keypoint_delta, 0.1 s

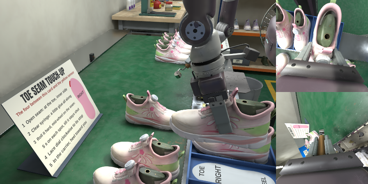R 233 385 1022, -71 60 -36, 54 80 27, 22. L 199 314 471, 36 93 -10, -26 0 -97, 65. Base. Camera 512, 0 46 89, 100 0 0

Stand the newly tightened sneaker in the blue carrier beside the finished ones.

R498500499506507502496492497 L498499499503501509498501490 B494494500
